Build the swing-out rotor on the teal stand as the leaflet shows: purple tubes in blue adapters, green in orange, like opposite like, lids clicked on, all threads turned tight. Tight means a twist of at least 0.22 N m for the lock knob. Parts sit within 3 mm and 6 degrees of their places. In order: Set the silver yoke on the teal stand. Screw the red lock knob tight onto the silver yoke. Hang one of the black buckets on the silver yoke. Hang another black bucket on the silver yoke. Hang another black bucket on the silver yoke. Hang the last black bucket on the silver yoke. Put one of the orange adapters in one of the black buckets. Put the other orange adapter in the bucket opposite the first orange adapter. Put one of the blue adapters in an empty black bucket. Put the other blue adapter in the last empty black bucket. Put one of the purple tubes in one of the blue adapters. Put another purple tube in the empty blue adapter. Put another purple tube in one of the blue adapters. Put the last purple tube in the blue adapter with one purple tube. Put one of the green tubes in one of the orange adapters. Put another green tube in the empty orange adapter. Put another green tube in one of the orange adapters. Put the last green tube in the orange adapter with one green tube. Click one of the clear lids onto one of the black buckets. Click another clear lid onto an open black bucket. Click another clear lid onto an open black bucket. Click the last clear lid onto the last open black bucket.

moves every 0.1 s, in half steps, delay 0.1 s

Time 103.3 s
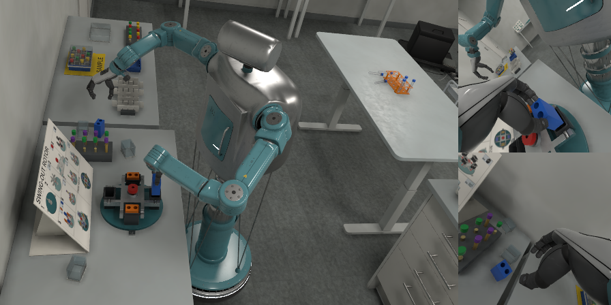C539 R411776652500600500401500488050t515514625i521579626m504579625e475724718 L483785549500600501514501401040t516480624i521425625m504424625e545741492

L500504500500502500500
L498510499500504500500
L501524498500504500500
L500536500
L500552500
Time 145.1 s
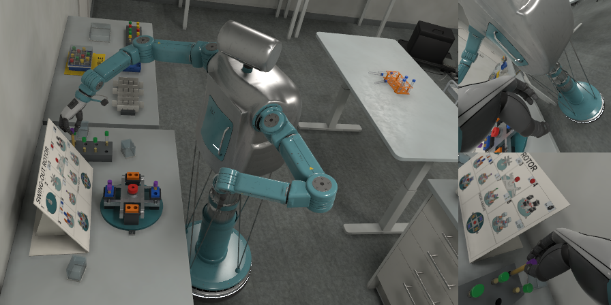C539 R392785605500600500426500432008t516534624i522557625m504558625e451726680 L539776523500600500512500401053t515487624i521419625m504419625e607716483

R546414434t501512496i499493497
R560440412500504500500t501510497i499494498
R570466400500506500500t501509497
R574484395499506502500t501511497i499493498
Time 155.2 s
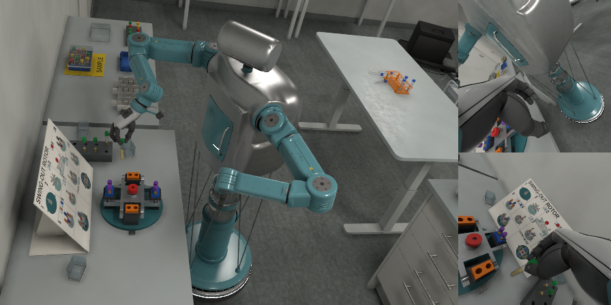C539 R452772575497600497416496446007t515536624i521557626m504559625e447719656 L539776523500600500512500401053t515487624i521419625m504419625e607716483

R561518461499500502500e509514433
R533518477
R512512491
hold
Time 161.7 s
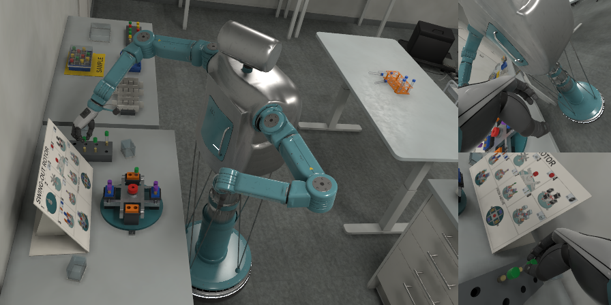C539 R403798606500600500426500432008t516535624i521556625m504558625e451723683 L539776523500600500512500401053t515487624i521419625m504419625e607716483

R499394502
R509384489t501510497i499494498
R523388470500500500500t501512496i499493497m501495498
R543412445t501513496i499492497m501494498e493462479
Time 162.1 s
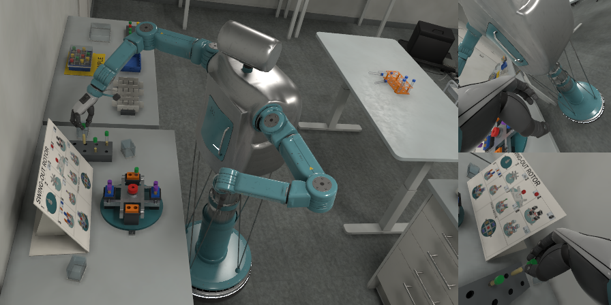C539 R404776605500600500426500432008t515534624i522556625m504558625e452712687 L539776523500600500512500401053t515487624i521419625m504419625e607716483

R563442422t501512496i499493497m500495498e488468460
R577472408499500502500t501510497i499494498e484480442
R580492400t501512497i499493498m500495498e482492425
R581504398t502513495i499492497e485496412
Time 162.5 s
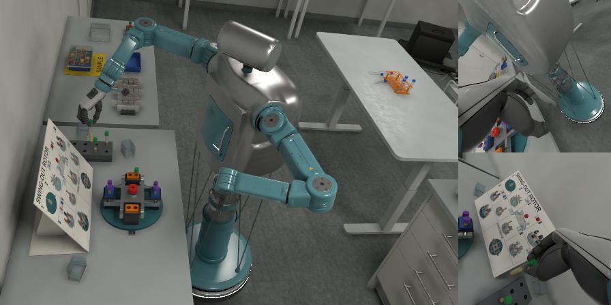C539 R416765591499600499426499432008t515535624i521556625m504558625e449708679 L539776523500600500512500401053t515487624i521419625m504419625e607716483

R581510398t502514495m501494497e489502410
R584508398499498502500e495504402
R584514401499500502500e501506397
R583510400
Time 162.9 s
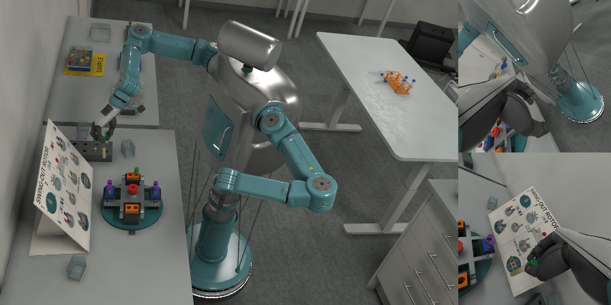C539 R433767570499600499427498432007t515535624i521556625m504558625e447708660 L539776523500600500512500401053t515487624i521419625m504419625e607716483

R583510400497500500500
R583510400
R583510400498500503500e537508390
R580510400e547506390
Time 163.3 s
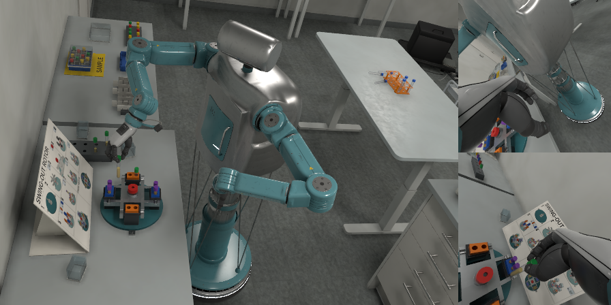C539 R450769548498600498426497432007t515535624i521556625m504558625e450710637 L539776523500600500512500401053t515487624i521419625m504419625e607716483

R577510403t501512496m500495498
R566518422497498500500t501514496m500494498e548534421
R544528450e534550453
R520528477e517550481
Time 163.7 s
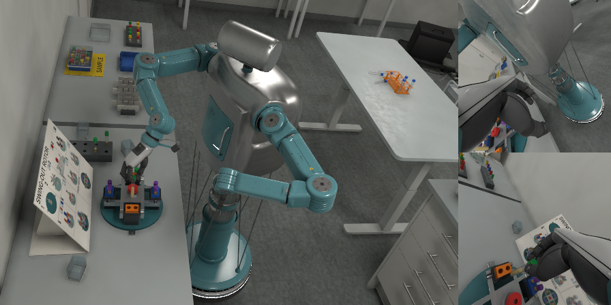C539 R466772529497600497427496432007t515535624i521556625m504558625e461714616 L539776522500600500512500401053t515487624i521419625m504419625e607716483

R506520492t501509497i500495498m501496498e508534493
Re502520501
hold
R497500500
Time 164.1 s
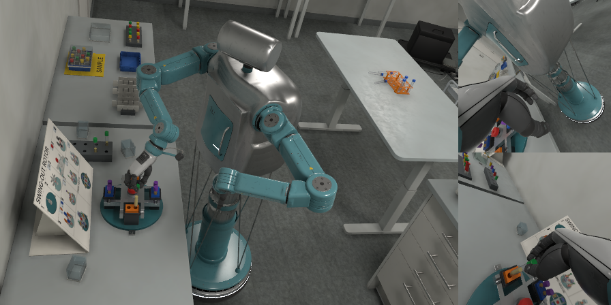C539 R469776526497600496427495432008t515535624i522556625m504558626e463722613 L539776523500600500512500401053t515487624i521419625m504419625e607716483

hold
hold
R498504499504500501500
R498510499507500501500e509512492
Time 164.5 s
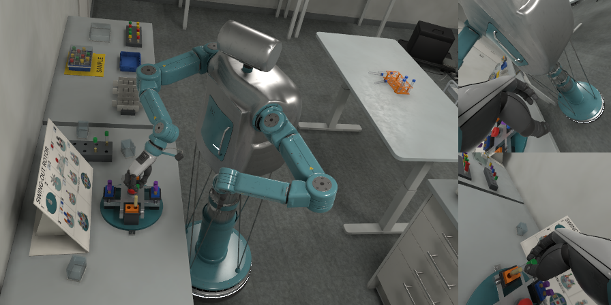C539 R468776526497600496427495432008t515535624i522556625m504558626e463722613 L539776523500600500512500401053t515487624i521419625m504419625e607716483

R498520499e509528495
R500530500
R500540500
R501548498500500500500e510538500
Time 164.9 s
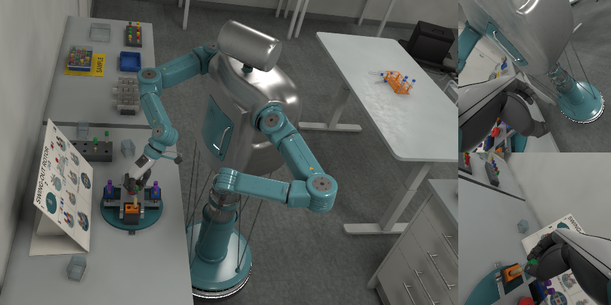C539 R468780526497600500427497432008t515535624i522556625m504558626e465726613 L539776523500600500512500401053t515487624i521419625m504419625e607716483

R501556498e513550503
R500556500
R499546502
R500536500e510528503
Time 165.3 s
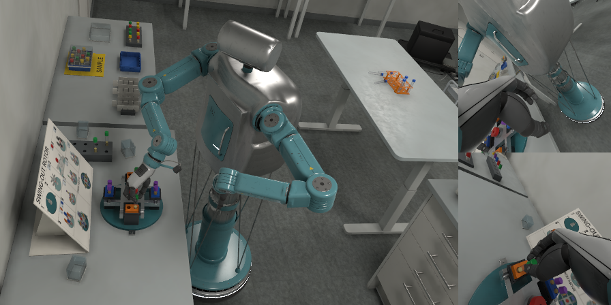C539 R468791525497600500427498432008t515535624i522556625m504558626e467734613 L539776523500600500512500401053t515487624i521419625m504419625e607716483

R502522501e508524503
R500508500e503512502
hold
hold
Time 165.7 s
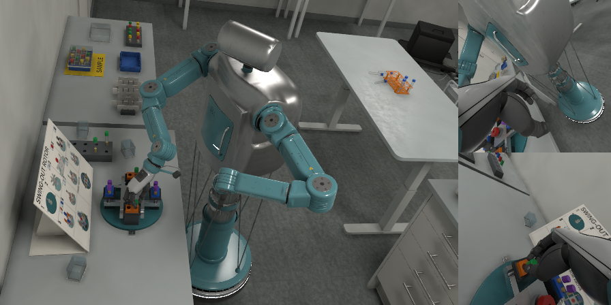C539 R468796525497600500427497432008t515535624i522556625m504558626e468739613 L539776523500600500512500401053t515487624i521419625m504419625e607716483

hold
R500500500t501505499i499497499m500498499
R500502500t500501500i500499500m500499500
Rt500499500i500501500m500501500
Rt500499500i500502500m500502500
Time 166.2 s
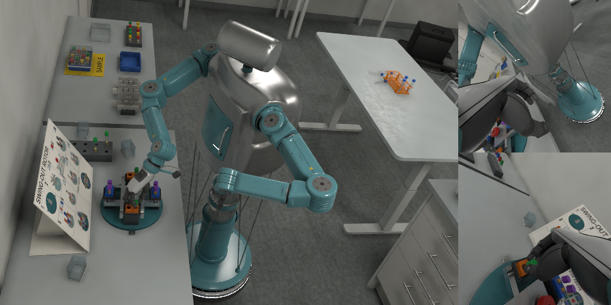C539 R468796525496600500427497432009t515534624i522557625m504559626e468739613 L539776523500600500512500401053t515487624i521419625m504419625e607716483

Rt500498500i500503500m500503500
R500496500t500497500i500503500m500503500
R499476502t500495500i500507500m500506500
R495454506t500498500i500504500m500502500
R483442525500496500500t500495500i500507500m500505499
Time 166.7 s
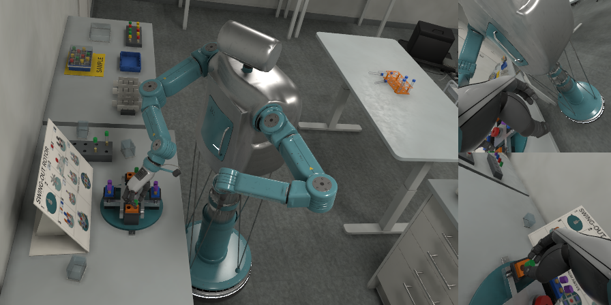C539 R468791526496600499427497432020t515529624i522563625m504565626e467737614 L539776523500600500512500401053t515487624i521419625m504419625e607716483

R468444548501492498500t500497500e451468550
R450464575501488498500m500503500e439474582
R439484592501484498500
R433498600501482498500i499500500
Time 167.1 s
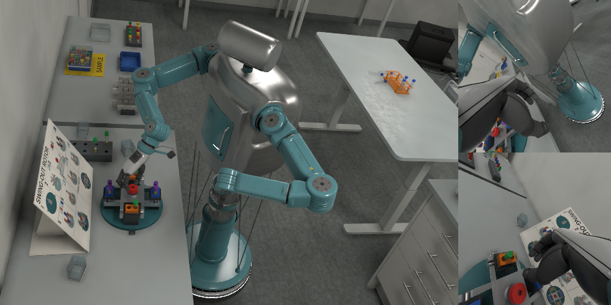C539 R460783537497600499432497427026t515526624i522568625m504568625e459733623 L539776523500600500512500401053t515487624i521419625m504419625e607716483

R432504601501480498500
R433506603501480498500e468488620
R433508603501482498500e479484615
R433508600501482498500e489484613
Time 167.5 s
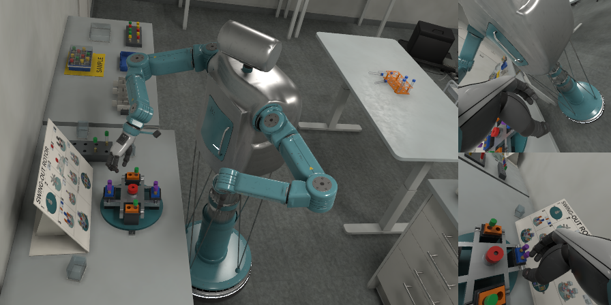C539 R444784561497600499444498417027t515526624i521568625m504568626e449730655 L539776523500600500512500401053t515487624i521419625m504419625e607716483

R433510600501482498500e499488606
R432512601501482498500e506484600
R433512603501482498500e512482593
R434514601501482498500e516482583
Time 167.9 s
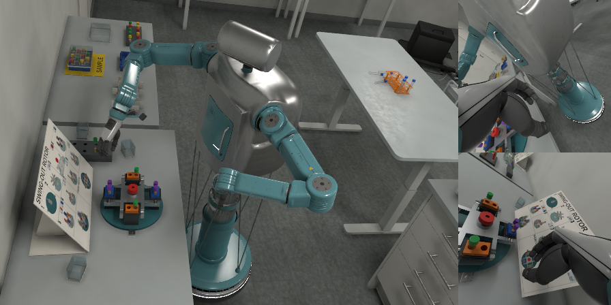C539 R432786580498600500454499411027t515526624i521568625m504568626e449728671 L539776523500600500512500401053t515487624i521419625m504419625e607716483

R433514600501482498500
R435514597501484498500
R440514590501484498500
R455516569501488498500
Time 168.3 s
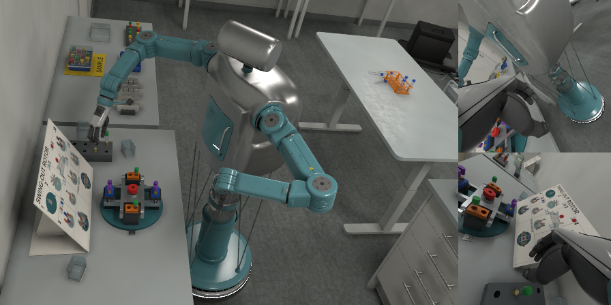C539 R419789601499600500465500406027t515526624i521568625m504568626e453725687 L539776523500600500512500401053t515487624i521419625m504419625e607716483

R471518544500492500500
R487514520
R495510506
hold
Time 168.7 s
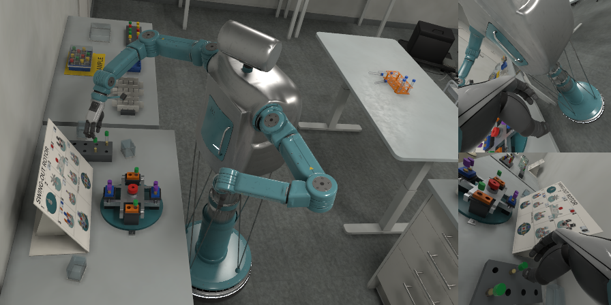C539 R413792609500600499470499405027t515526624i521568625m504568626e455726692 L539776523500600500512500401053t515487624i521419625m504419625e607716483

hold
hold
R502508497501498498500
R504518495
R502522497
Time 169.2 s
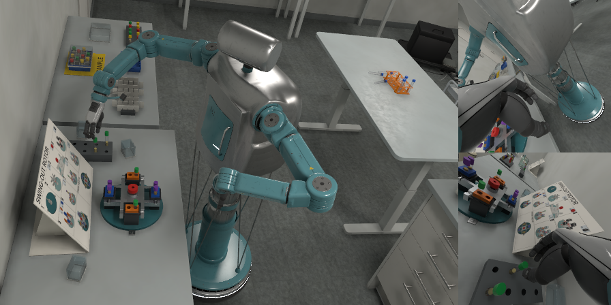C539 R413793609500600500470500405027t515526624i521568625m504568626e455727691 L539776523500600500512500401053t515487624i521419625m504419625e607716483

R501522498t500503500i500498500m500497500
R500522500t500505500i500496500m500494500
R500522500
R500514500t500504500i500496500m500494500
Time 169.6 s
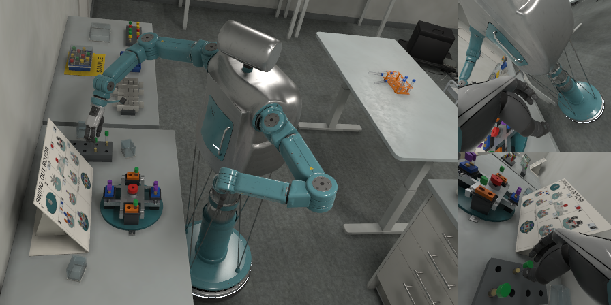C539 R414797608500600500470500404023t515528624i521566625m504566626e455729690 L539776523500600500512500401053t515487624i521419625m504419625e607716483

R500506500t500504500i500496500m500494500
Rt500504500i500496500m500494500
Rt500504500i500496500
Rt500499500i500495500m500498499
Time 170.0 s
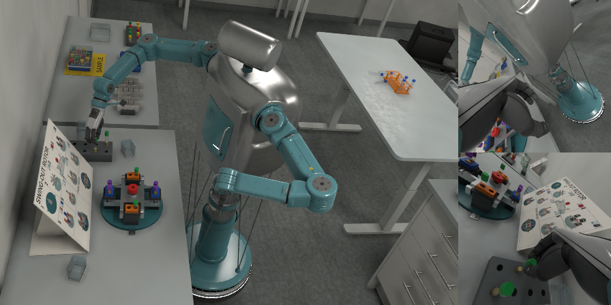C539 R414799608500600500470500404011t515533624i521561625m504558626e455730690 L539776523500600500512500401053t515487624i521419625m504419625e607716483

Rt500504499i500498499m500498499
Rt501510497i500495498m500496498
Rt502517494i500493497m501495498
Rt501514495i500494497m501496498
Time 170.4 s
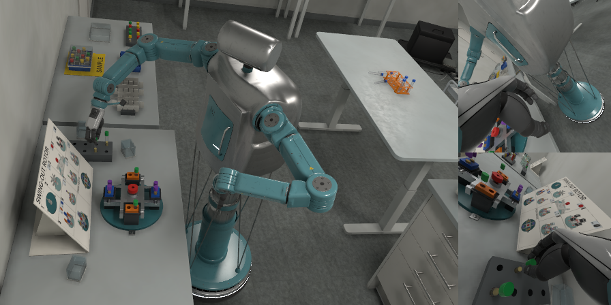C539 R414799608500600500470500404009t515534624i521559625m504557625e455730690 L539776523500600500512500401053t515487624i521419625m504419625e607716483

R500486500t501510497i500494498
R500464500m500495498
R501434498i499493498e497466510
R503406500t500510497
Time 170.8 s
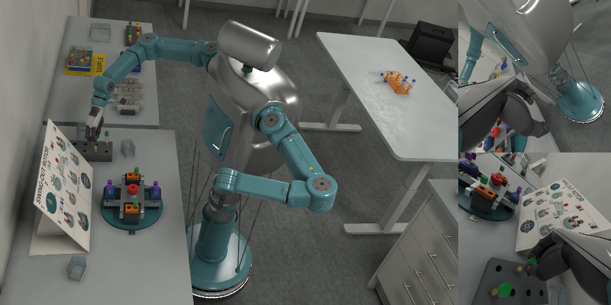C539 R414796608500600500470500404008t516535624i522560625m504557625e455728690 L539776523500600500512500401053t515487624i521419625m504419625e607716483

R511394489500498500500
R527402475500496500500t500512496
R547428455500494500500i499492497
R566460437498492499500
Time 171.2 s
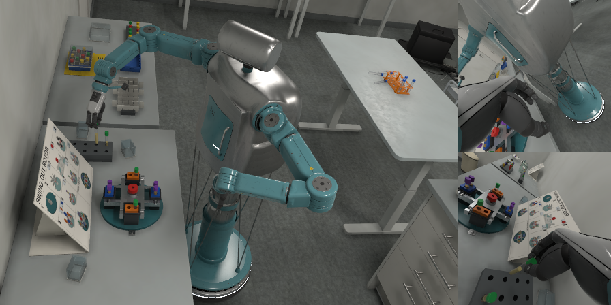C539 R416776606500600500472500404008t516535624i521559625m504556625e455720693 L539776523500600500512500401053t515487624i521419625m504419625e607716483

R579486424497490500500t501512496
R584502418497490500500t501514496m501495498e481496453
R586508418497490500500t501515495i500491497m501494498
R588510416497490500500
